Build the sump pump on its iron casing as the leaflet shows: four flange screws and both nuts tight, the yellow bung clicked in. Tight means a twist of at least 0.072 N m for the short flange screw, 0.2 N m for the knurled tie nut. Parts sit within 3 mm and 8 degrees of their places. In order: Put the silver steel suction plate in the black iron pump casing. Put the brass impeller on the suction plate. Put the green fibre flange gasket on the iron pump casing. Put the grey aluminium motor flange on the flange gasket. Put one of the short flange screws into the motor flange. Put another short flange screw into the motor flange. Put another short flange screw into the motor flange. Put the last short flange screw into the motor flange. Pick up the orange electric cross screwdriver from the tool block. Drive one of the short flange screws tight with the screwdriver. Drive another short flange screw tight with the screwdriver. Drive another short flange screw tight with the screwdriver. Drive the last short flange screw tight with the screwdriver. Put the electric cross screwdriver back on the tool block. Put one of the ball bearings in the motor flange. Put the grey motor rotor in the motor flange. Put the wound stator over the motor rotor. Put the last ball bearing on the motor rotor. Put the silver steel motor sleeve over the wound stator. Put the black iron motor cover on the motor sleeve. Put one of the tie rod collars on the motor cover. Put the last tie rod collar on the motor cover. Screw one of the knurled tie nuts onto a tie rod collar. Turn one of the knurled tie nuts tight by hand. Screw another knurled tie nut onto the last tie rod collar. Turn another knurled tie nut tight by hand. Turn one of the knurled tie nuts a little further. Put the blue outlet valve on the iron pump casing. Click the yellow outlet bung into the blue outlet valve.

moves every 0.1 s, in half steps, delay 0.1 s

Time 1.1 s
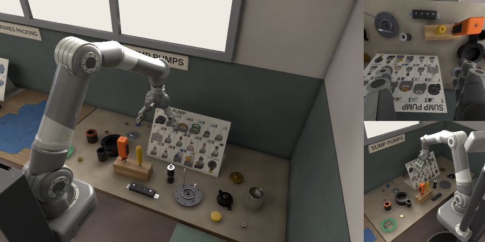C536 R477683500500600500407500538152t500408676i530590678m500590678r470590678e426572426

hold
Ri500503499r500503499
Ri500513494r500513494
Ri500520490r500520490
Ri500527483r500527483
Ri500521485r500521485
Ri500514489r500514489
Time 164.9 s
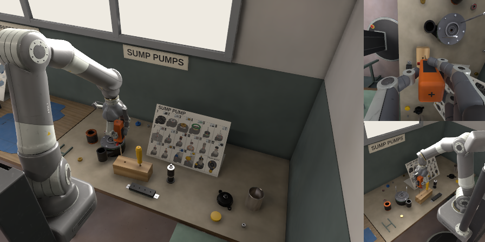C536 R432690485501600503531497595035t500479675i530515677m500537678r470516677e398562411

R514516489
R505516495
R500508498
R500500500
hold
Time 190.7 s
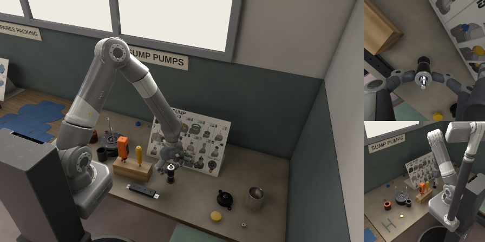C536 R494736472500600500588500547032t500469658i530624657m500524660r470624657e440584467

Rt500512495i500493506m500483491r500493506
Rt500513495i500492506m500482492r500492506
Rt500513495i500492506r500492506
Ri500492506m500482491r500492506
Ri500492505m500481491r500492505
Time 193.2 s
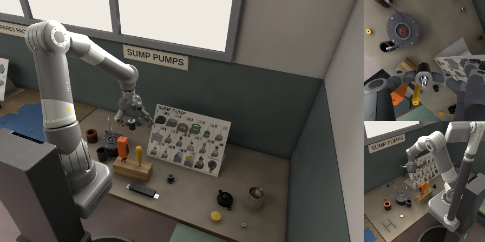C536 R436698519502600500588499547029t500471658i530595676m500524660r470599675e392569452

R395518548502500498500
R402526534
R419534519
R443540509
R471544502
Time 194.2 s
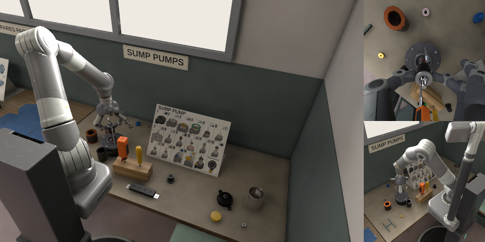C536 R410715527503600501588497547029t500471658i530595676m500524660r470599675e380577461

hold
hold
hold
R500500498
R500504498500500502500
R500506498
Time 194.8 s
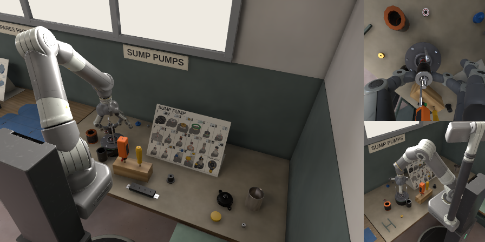C536 R410715527502600501588498547029t500471658i530595676m500524660r470599675e380577462

R500508500
R500508500
R500508500
R500508500
R500508498
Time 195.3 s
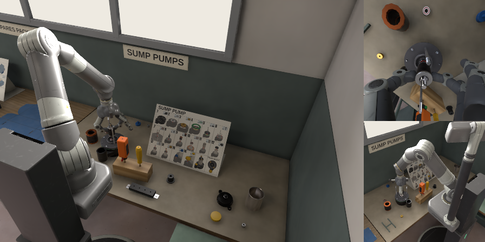C536 R410718527502600501588498547029t500471658i530595676m500524660r470599675e380579464

R500506498
R500506500
R500508500
R500508500
R500508500
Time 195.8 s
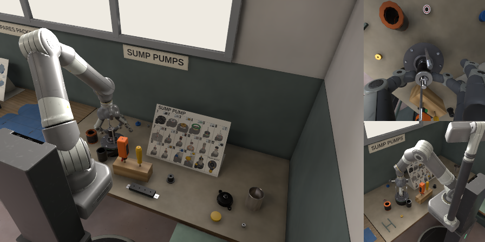C536 R410721527502600501588498547029t500471658i530595676m500524660r470599675e380580466

R500506500
R500506500
R500504498
R500502498
hold
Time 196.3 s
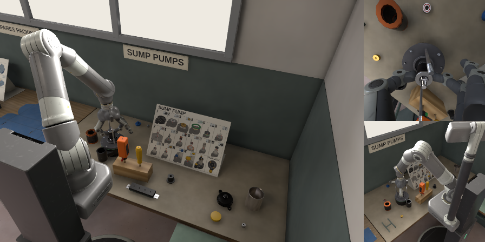C536 R410724527502600501588498547029t500471658i530595676m500524660r470599675e380581467

R500498500
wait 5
Rt500511495m500481491
R500500500t500505498m500491496
Rt500499500m500499500
Rt500498500m500501500
Rt500497500m500502500
Rt500497500m500503500
Rt500492502i500510495m500510500r500508495
Rt500489509i500517491m500518513r500515491
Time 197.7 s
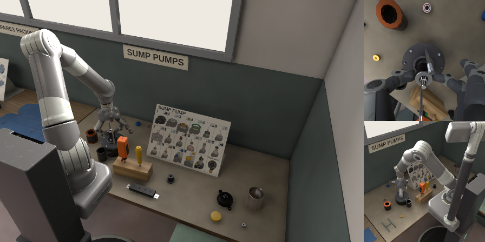C536 R410724527502600501588498547037t500467658i530595676m500527660r470599675e380581467

Rt500483517i500517490m500519517r500516490
Rt500488515i500516489r500514490
Ri500513490m500505506r500509493
Ri500510492
Ri500506495r500505496
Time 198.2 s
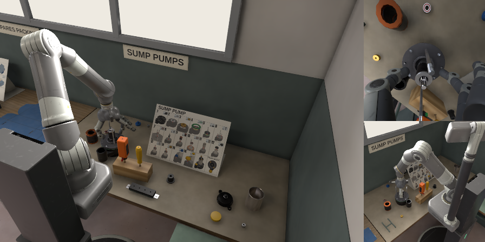C536 R410724527502600501588498547077t500449677i530620661m500549678r470619662e380581467

Rt500500499r500505495
Rt500500499
R502486500r500504496
R502466500r500503497
R500454498r500503497
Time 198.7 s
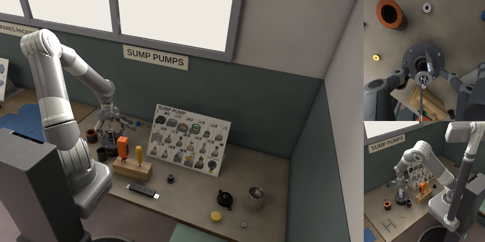C536 R410721527502600501588498547076t500450676i530624657m500549678r470620661e380579465

R498452498
R495464507r500503497
R488484518r500503497
R475506536498492500500r500503497
R454524558498480502500r500503497
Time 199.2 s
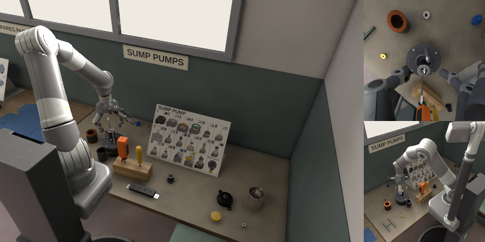C536 R408713529502600501588498548076t500449676i530624657m500549678r470618663e379578462

R430536564500474502500
R411540558500476502500
R402540540500484502500
R406540522r500506495
R420536511502498500500e456530506
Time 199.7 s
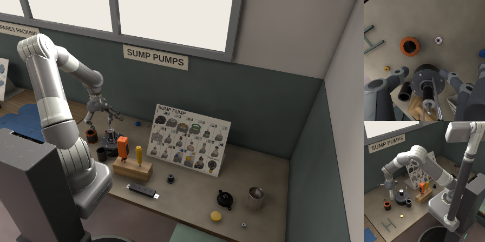C536 R386723543500600499577500564076t500449676i530624657m500549678r470616665e370589472

R440528506e463524503
R463524503r500505496
R484522501r500505496
R494514501r500505496
Rr500504496
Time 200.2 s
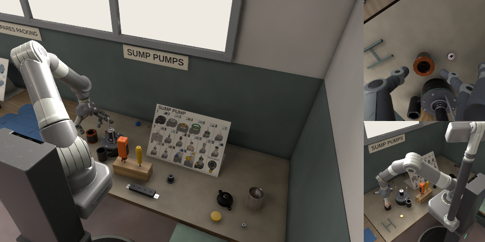C536 R374730545501600500577500564076t500449676i530624657m500549678r470622660e364594473

hold
Rr500503497
hold
Rr500505496
hold
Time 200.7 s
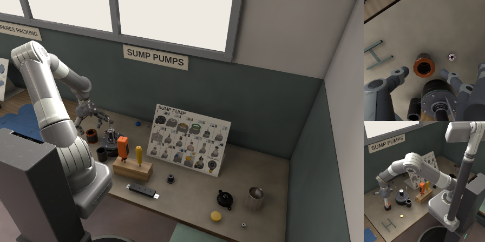C536 R374730545500600500577500564076t500449676i530624657m500549678r470623659e364594473

R502510500r500502498
R502526500
R502538500
R502544500
R502540500
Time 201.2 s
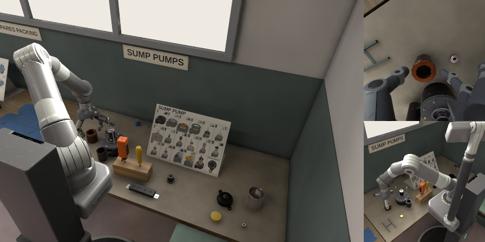C536 R375738545500600500577500564076t500449676i530624657m500549678r470625657e364598477

R500528500
R500516498502500500500
hold
hold
hold
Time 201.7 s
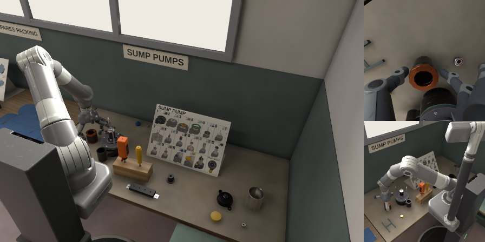C536 R375742545500600500577500564076t500449676i530624657m500549678r470625657e364600478

Rt500501500m500499500
Rt500505495m500495496
hold
Rt500506493m500494493
Rt500505492m500495492
Rt500505492m500496492
Rt500501500m500496493
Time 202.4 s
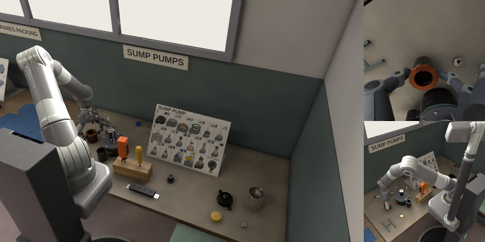C536 R374742545500600500577500564060t500457667i530624657m500540669r470625657e364600478

Rt500504502i500500501m500493499r500499501
Rt500515500i500495504m500478496r500494505
Rt500526494i500493506m500466490r500493506
Rt500529491i500492506m500463486r500492506
Rt500529488i500492506m500464482r500492506
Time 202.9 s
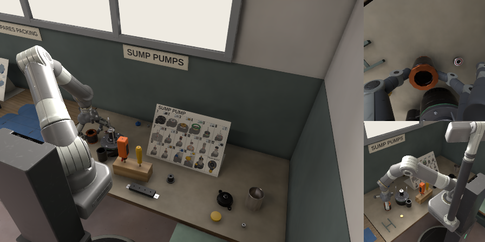C536 R375742545500600500577500564055t500458669i530619661m500536667r470619662e364600478

Rt500528487i500492506r500492506
Ri500492505m500464483r500492505
Ri500492505r500492505
Ri500492505r500492505
R500488500i500492505r500492505
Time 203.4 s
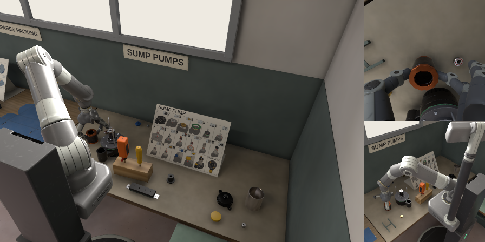C536 R374742545500600500577500564055t500459668i530607670m500536666r470607670e364600478

R502472500i500492504r500492505
R504438499i500493504r500494503
R510406492i500494503r500497501
R517380485
R527372479r500498501
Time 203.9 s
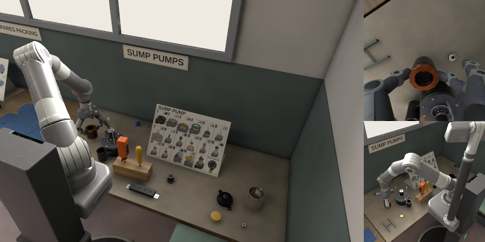C536 R376728544500600501577499564055t500459668i530596676m500537667r470597675e367589469

R536372472e532432433
R543378466
R552386461
R565394458
R576418458
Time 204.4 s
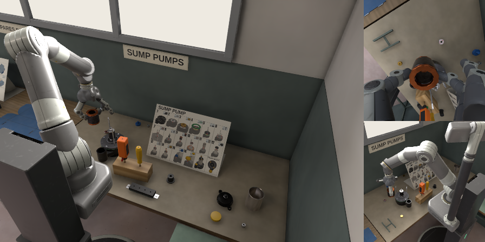C536 R388696535500600501577499564055t500459667i530595676m500537667r470596676e380571450

R585448460
R582492469
R569534481
R547556491
R521558498
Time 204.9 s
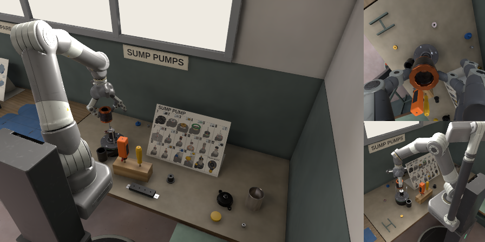C536 R409693527500600500577500564055t500459667i530595676m500537667r470596676e387568449

R504546499e483520533
R500534498
R500518498
hold
R500494500m500464485r500499500
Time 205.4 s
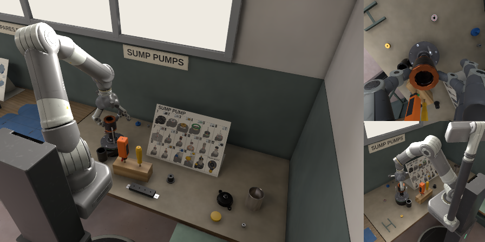C536 R410704527500600500577500564055t500459667i530595676m500537667r470596676e385572455

hold
hold
hold
hold
R500498498
R498502498
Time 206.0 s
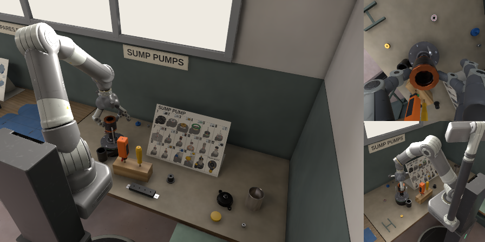C536 R410704527500600500577500564055t500459667i530595676m500537667r470594676e385572455

R498504498502502498500
R500504498
R500504498500500500500
R500506498
R500506500
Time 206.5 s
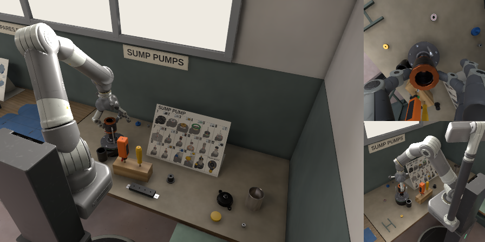C536 R410707527501600501577499564055t500459667i530595676m500537667r470594676e384573456

R500504500
R500504498
R500506498
R500506500
R500506500
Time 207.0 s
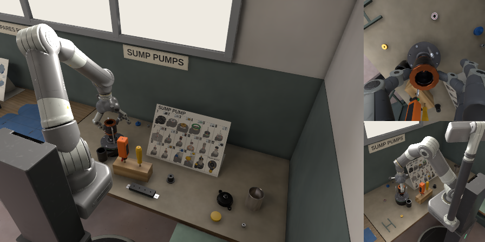C536 R410710527501600501577499563055t500459667i530595676m500537667r470594676e383574458

R500504498
R500504498
R500504500
R502506500
R502506498
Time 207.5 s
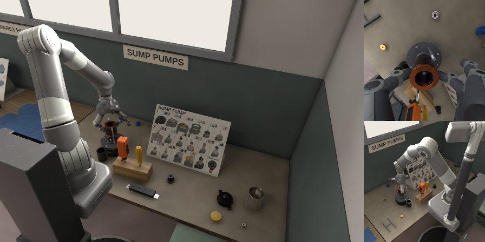C536 R410713527501600501577499563055t500459667i530595676m500537667r470594676e383575460

R500504498t500528487
R498504498
R498506500
R500506500
R502504500
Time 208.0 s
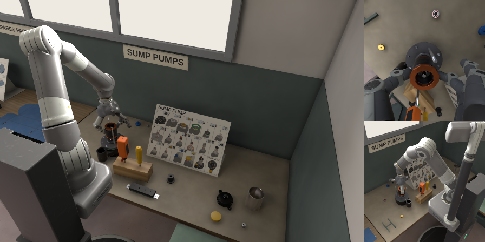C536 R410716527501600501577499564055t500460667i530595676m500538667r470594676e383577462

R500504498
R500504498
R500506500
R500506500
R500506500
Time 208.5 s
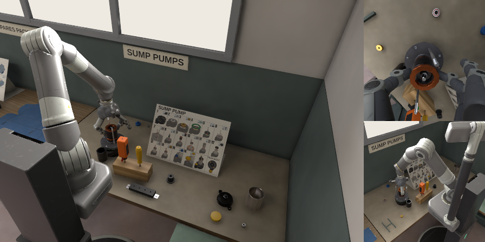C536 R410719527501600501577499563055t500460667i530595676m500538667r470594676e383578464

R500504498
R500504500
R500504500
R500502500
R500500498
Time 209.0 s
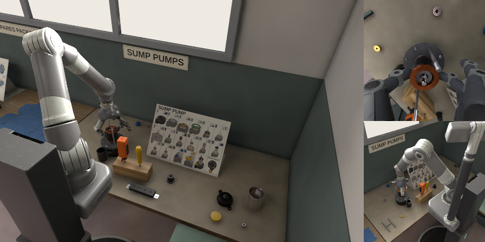C536 R410722527501600501577499563055t500460667i530595676m500538667r470594676e383579466

R500500498
hold
hold
R500494500
hold
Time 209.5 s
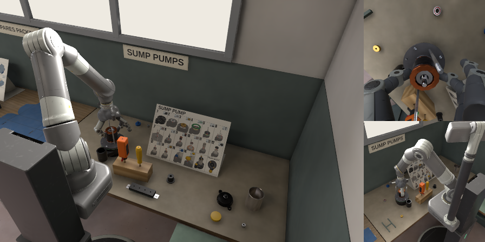C536 R410722527501600501577499563055t500460667i530595676m500538667r470594676e383579466

R500496500
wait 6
R500500500t500519492m500475492
Rt500505499m500493499
Rt500499502m500501502
Rt500500503m500502504
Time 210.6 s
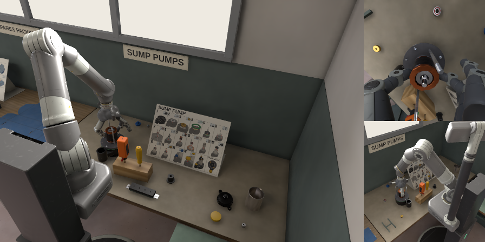C536 R410722527501600501577499563057t500458668i530595676m500538668r470594676e382579466

Rt500500505m500503507
Rt500496508i500504498m500505509r500504498
Rt500493507i500516491m500507507r500516491
R500500498i500522487m500505503r500517491
Rt500497500i500519488r500516490
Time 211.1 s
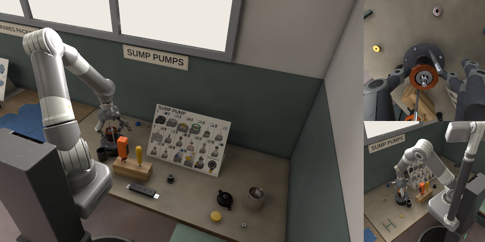C536 R410722527501600501577499563072t500451676i530605671m500546678r470604672e383579466

Ri500514490m500501500r500514490
R500496500i500508493m500501500r500512491
R502486500i500505495r500509493
R502474500i500504497
R500464500
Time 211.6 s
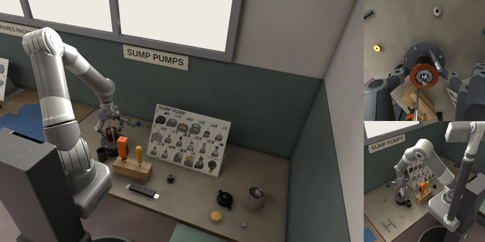C536 R410720527501600501577499563075t500450676i530620661m500548678r470623658e383578464

R500462500r500501499
R500470500
R500480500
hold
R500498500
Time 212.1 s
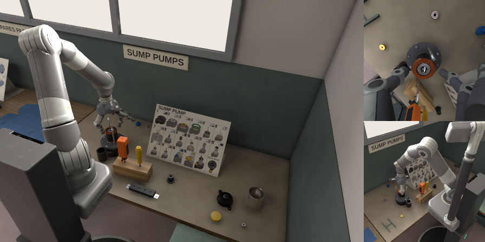C536 R410712527501600501577499563075t500450676i530625656m500548678r470624657e384575459

hold
hold
R499480504t500502500m500498499
R495460513t500508491m500490487
R485446536t500512485m500488483
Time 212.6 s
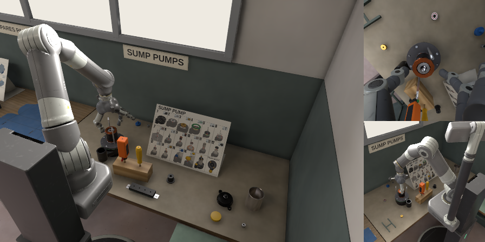C536 R409708528501600501577499563068t500452674i530625656m500543675r470625657e384573457

R474448558t500512483m500489485
R461478572t500510489m500490493
R456518577m500490498
R457556575t500504498m500494500
R460582570t500502500m500495500
